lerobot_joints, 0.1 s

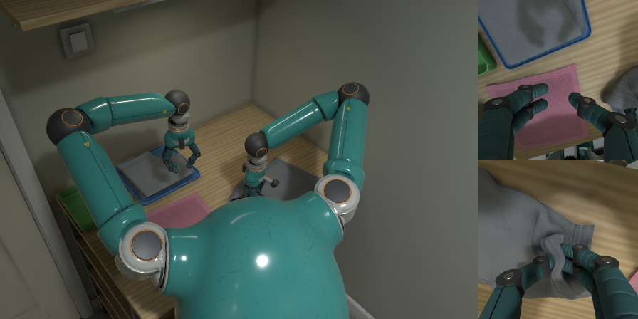R joints 128 68 -104 136 91 -69 -34, 364 -154 846, 3 -6 -100, -58 81 -6, 0, tips 0 -7 144, 12 8 146, -12 8 146. L joints 139 53 -99 103 -64 76 -22, 466 59 959, 0 0 -100, -8 -100 0, 26, tips 0 22 145, 12 -21 146, -12 -21 146. Torso joints 394. Base. Camera -436 239 1820, 68 -28 -67, -35 -94 4
{"right_j1.pos": 127.5, "right_j2.pos": 67.6, "right_j3.pos": -103.9, "right_j4.pos": 135.6, "right_j5.pos": 91.2, "right_j6.pos": -69.1, "right_j7.pos": -33.9, "right_grip.pos": 0, "right_thumb_x.pos": 0.0, "right_thumb_y.pos": -6.9, "right_thumb_z.pos": 144.2, "right_index_x.pos": 11.5, "right_index_y.pos": 7.6, "right_index_z.pos": 145.9, "right_middle_x.pos": -11.5, "right_middle_y.pos": 7.6, "right_middle_z.pos": 146.1, "left_j1.pos": 139.1, "left_j2.pos": 53.4, "left_j3.pos": -98.8, "left_j4.pos": 103.3, "left_j5.pos": -64.3, "left_j6.pos": 76.4, "left_j7.pos": -21.9, "left_grip.pos": 21, "left_thumb_x.pos": 0.0, "left_thumb_y.pos": 22.1, "left_thumb_z.pos": 145.4, "left_index_x.pos": 11.5, "left_index_y.pos": -20.8, "left_index_z.pos": 146.5, "left_middle_x.pos": -11.5, "left_middle_y.pos": -21.4, "left_middle_z.pos": 146.5, "t1.pos": 393.9, "forward.pos": 0.0, "left.pos": 0.0, "turn_left.pos": 0.0}

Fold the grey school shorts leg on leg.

{"right_j1.pos": 126.0, "right_j2.pos": 67.8, "right_j3.pos": -104.5, "right_j4.pos": 135.4, "right_j5.pos": 89.5, "right_j6.pos": -68.2, "right_j7.pos": -33.5, "right_grip.pos": 0, "right_thumb_x.pos": 0.0, "right_thumb_y.pos": 14.9, "right_thumb_z.pos": 131.5, "right_index_x.pos": 11.5, "right_index_y.pos": -9.7, "right_index_z.pos": 137.5, "right_middle_x.pos": -11.5, "right_middle_y.pos": -10.4, "right_middle_z.pos": 137.0, "left_j1.pos": 139.1, "left_j2.pos": 53.4, "left_j3.pos": -98.8, "left_j4.pos": 103.3, "left_j5.pos": -64.3, "left_j6.pos": 76.4, "left_j7.pos": -21.9, "left_grip.pos": 21, "left_thumb_x.pos": 0.0, "left_thumb_y.pos": 22.0, "left_thumb_z.pos": 145.4, "left_index_x.pos": 11.5, "left_index_y.pos": -20.7, "left_index_z.pos": 146.5, "left_middle_x.pos": -11.5, "left_middle_y.pos": -21.3, "left_middle_z.pos": 146.5, "t1.pos": 394.0, "forward.pos": 0.0, "left.pos": 0.0, "turn_left.pos": 0.0}
